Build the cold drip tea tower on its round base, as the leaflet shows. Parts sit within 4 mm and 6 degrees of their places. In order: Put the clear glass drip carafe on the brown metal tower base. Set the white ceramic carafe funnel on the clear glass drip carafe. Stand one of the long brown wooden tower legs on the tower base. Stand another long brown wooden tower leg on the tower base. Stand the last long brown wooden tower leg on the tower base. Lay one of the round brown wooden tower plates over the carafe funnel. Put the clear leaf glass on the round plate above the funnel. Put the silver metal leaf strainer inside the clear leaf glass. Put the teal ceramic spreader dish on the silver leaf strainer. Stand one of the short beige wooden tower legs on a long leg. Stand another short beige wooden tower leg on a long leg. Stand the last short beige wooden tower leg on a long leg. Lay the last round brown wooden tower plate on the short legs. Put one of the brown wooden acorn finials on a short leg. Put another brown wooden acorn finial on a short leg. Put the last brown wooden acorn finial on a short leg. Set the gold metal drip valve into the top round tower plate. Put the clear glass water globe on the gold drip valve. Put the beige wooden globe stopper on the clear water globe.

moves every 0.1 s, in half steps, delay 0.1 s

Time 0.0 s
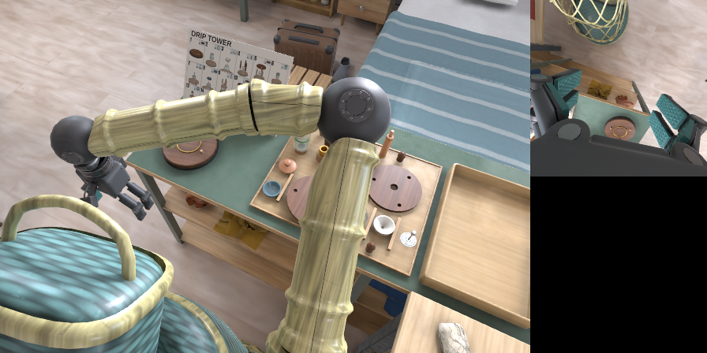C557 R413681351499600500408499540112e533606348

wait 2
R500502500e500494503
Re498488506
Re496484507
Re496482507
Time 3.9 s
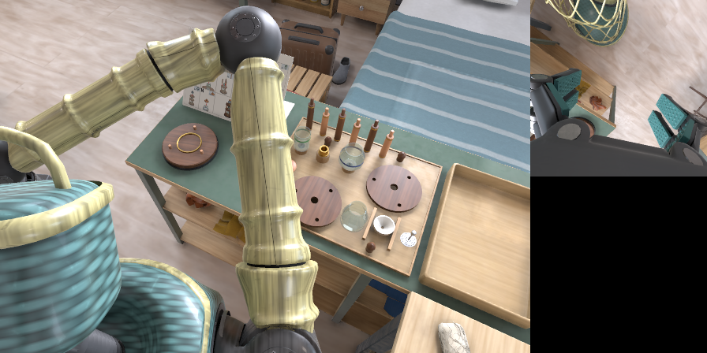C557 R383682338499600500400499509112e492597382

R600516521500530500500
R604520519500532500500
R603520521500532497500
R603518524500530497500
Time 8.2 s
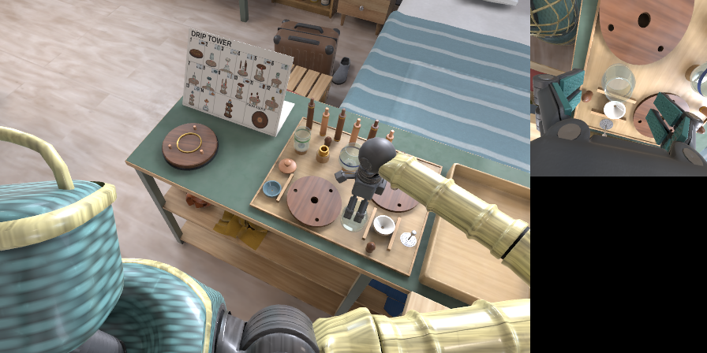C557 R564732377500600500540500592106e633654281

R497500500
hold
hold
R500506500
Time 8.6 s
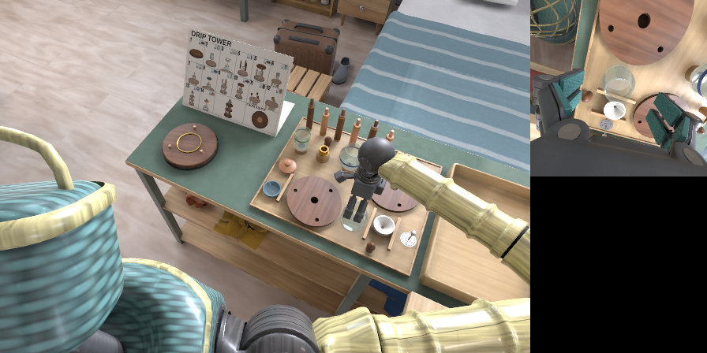C557 R563732378500600500540500592106e633654281

R504516498
R508536499
R508554499
R506562500
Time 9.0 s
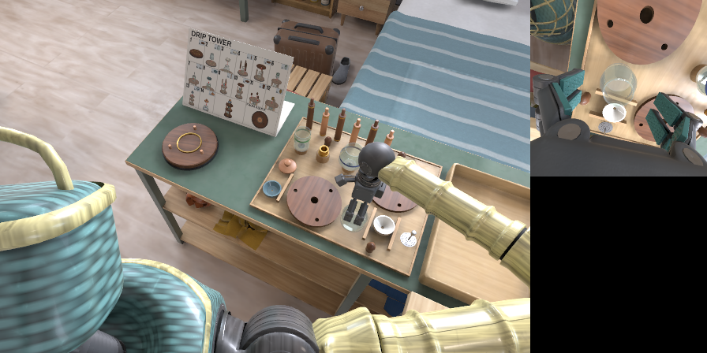C557 R565740377500600500540500592106e633654282

R500558500
R497546500
R498534499
R498522499
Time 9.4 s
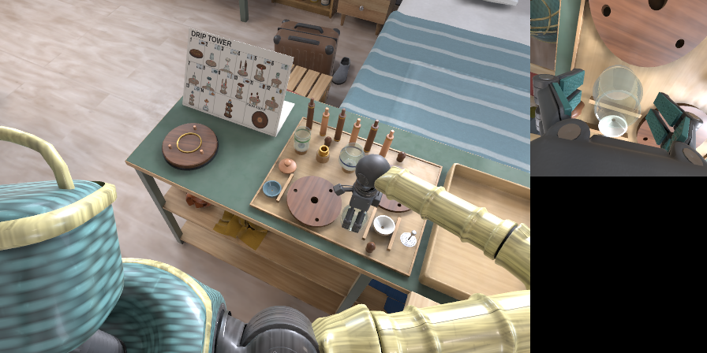C557 R565751377500600500540500592106e632654285

R498512499
R500504500
hold
R500500500500502500460
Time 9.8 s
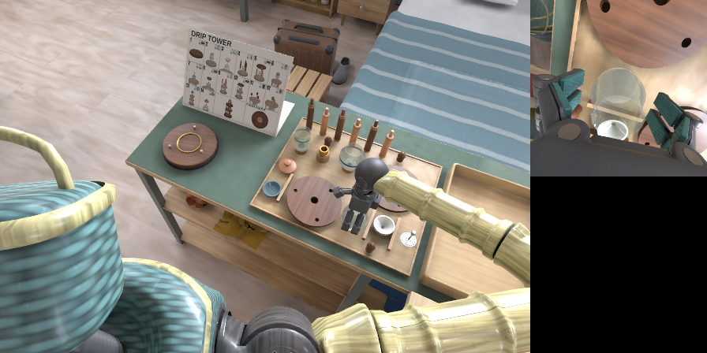C557 R565753377500600500540500592106e632654286

R498500499500502500460
R497498500500500500460
R499498502500500500460
R500500500500500500490
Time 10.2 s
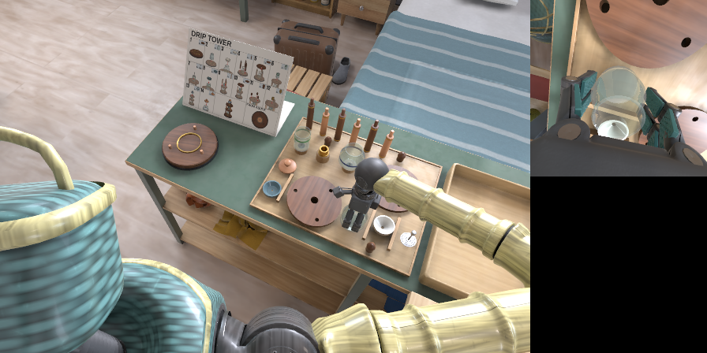C557 R565753377500600500541500591077e632654286

R498498499500500500490
R498498499500500500490
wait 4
R499494502
R499488502
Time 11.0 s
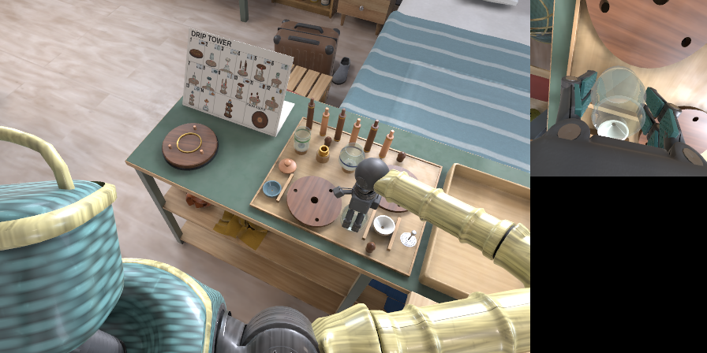C557 R565752377500600500541500591077e632654286

R498472499
R497452497
R494428500
R489412504
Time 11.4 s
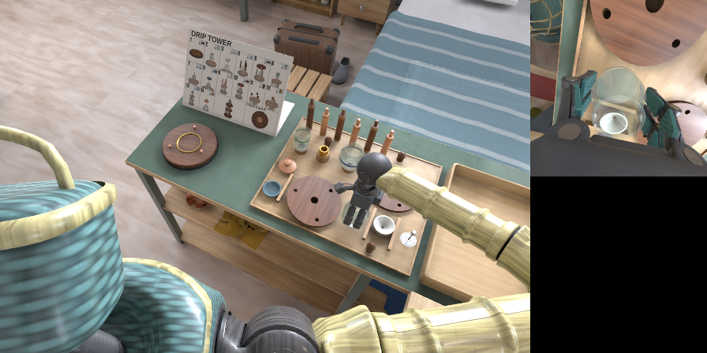C557 R565742377499600500541500591077e632654282

R477406512
R465410520e494478535
R442436532e488460563
R421466541e478444594
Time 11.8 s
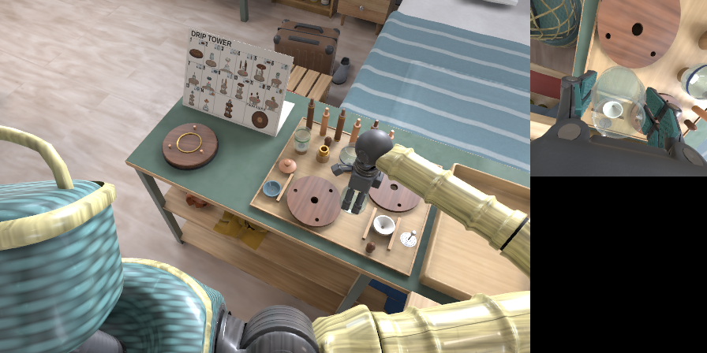C557 R557725382499600500541500591077e631649289

R411482550e470444610
R408494550e463448612
R405500551
R405500551
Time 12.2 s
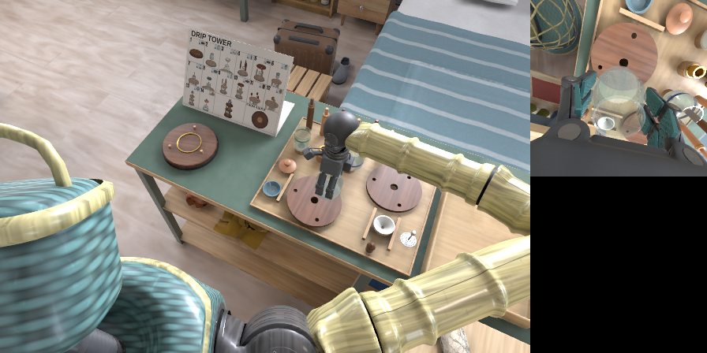C557 R537723393500600499541501591077e623637314

R404498552
R404498552
R401498552
R402500554e428480598
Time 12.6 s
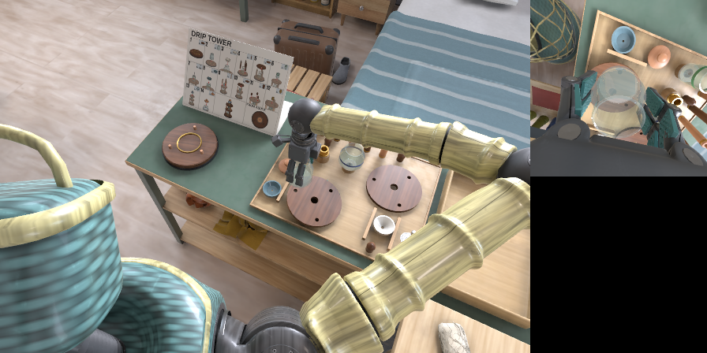C557 R516723404500600499541500591077e609628337

R404500552e426488592
R405498554e428488583
R405498554e422490581
R404500552e420492576
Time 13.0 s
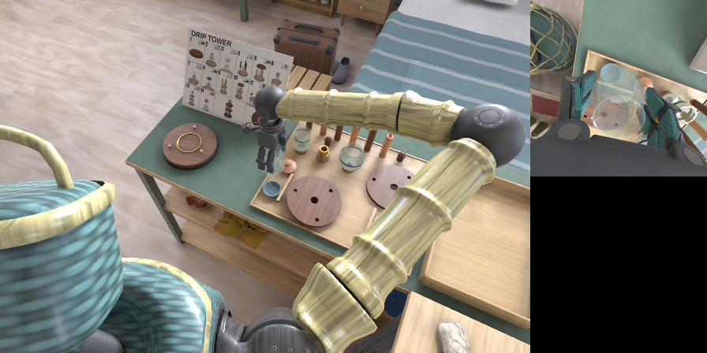C557 R495723416500600499541501591077e592625357

R404500552e418498572
R404498552
R405500554
R405500554
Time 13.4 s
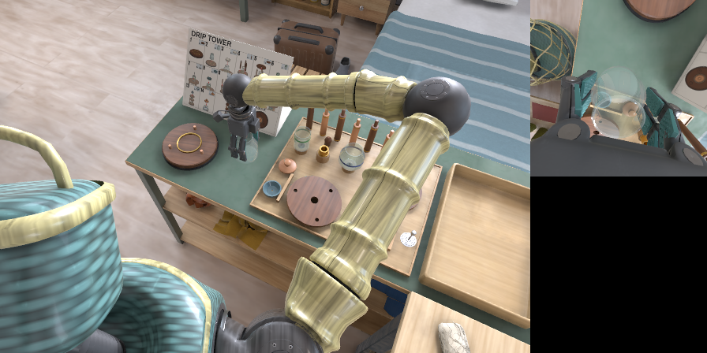C557 R474723427500600499541501591077e573625372

R405500554
R405500554
R404500552
R404498555
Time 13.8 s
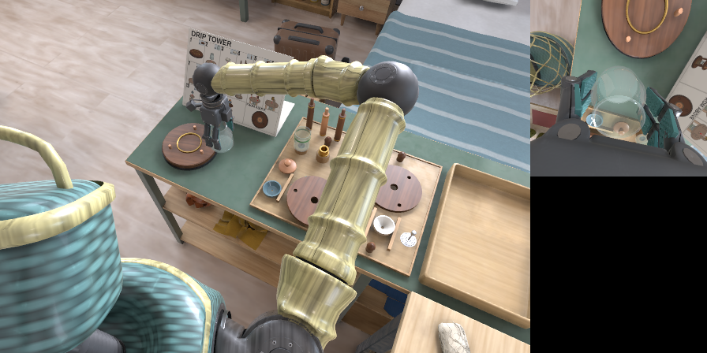C557 R453723439500600499541501591077e552626384

R405500554
R407502552
R411506550
R419516547
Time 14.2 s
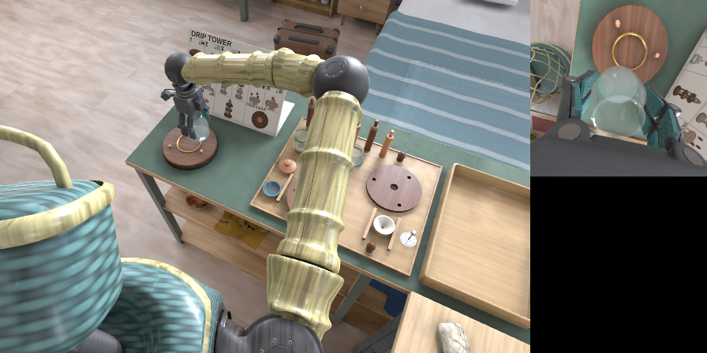C557 R432724450500600499541501591077e531630391

R442536535
R466550521
R488554511
R499548504
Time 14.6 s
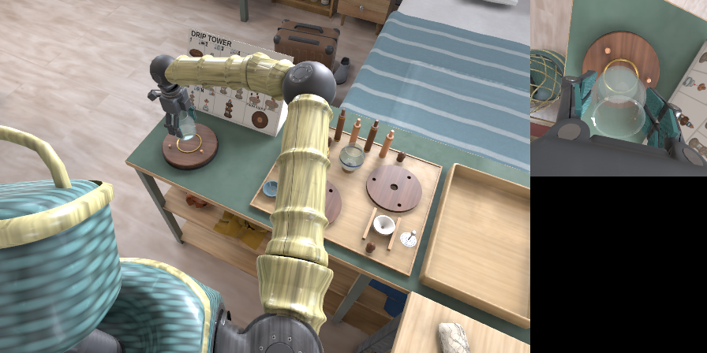C557 R423733455500600500541500591077e521636394

R500536500500500500500
R500526500
R502516501
R503510500
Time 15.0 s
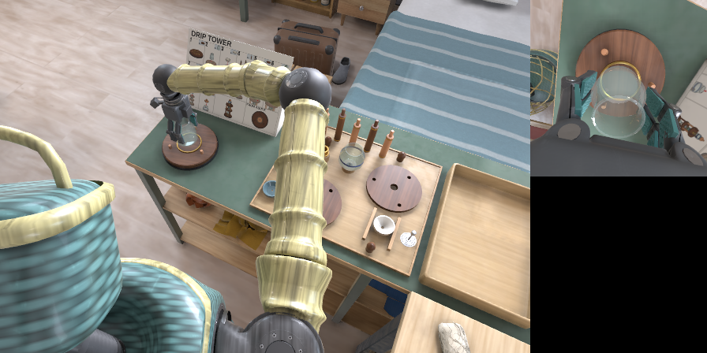C557 R423740455500600500541500591077e519641395

hold
hold
hold
R499500502
R500504503
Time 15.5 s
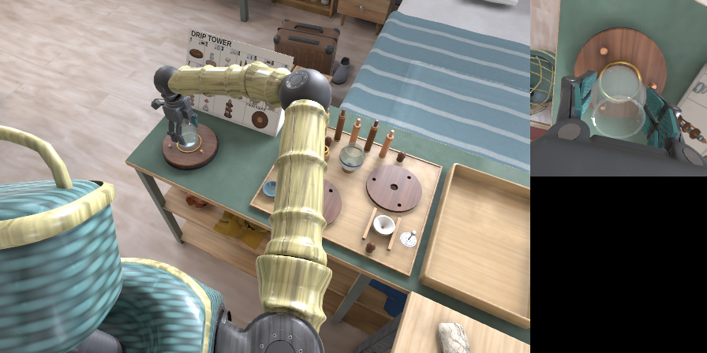C557 R423741455500600500541500591077e519642395

R500512503
R500518503
R502520501
R500520500
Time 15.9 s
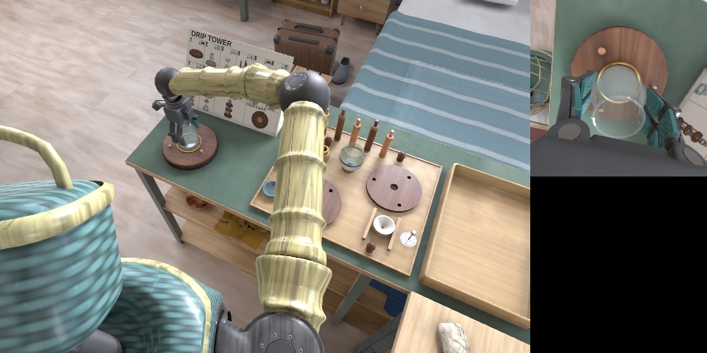C557 R424745456500600500541500591077e518644396

R498514499
R498508499
R500502500
hold
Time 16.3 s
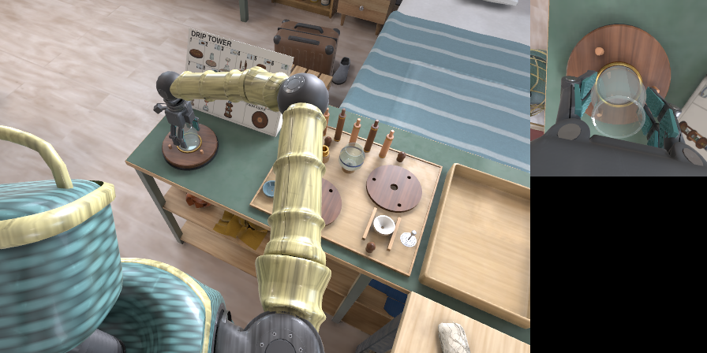C557 R424747456500600500541500591077e518645396

hold
R500502500500500500515
hold
hold
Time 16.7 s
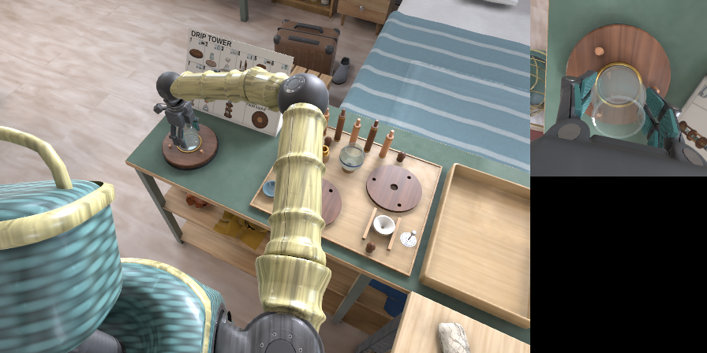C557 R424747456500600500541500591090e518645396

hold
hold
R500494500
R500484500
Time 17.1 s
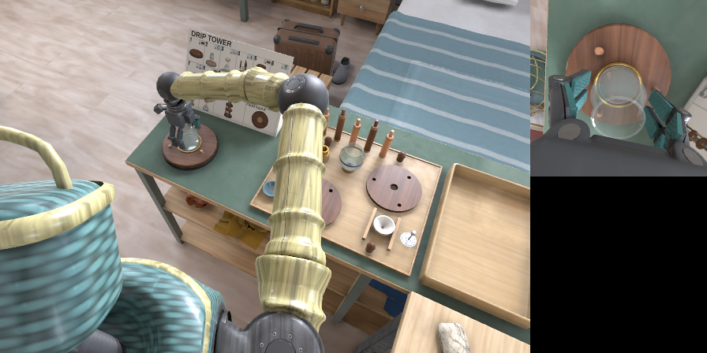C557 R424747456500600500541500591092e518645396

R500470500
R500458497
R500446497
R507442495
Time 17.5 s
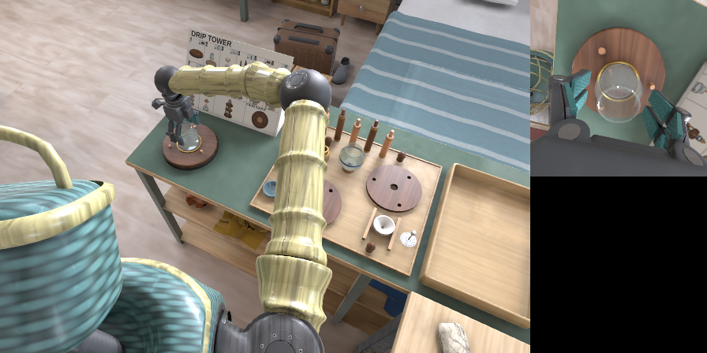C557 R424738456500600500541500591092e519640395

R519442490
R540450481
R564466468
R582482459e589478475
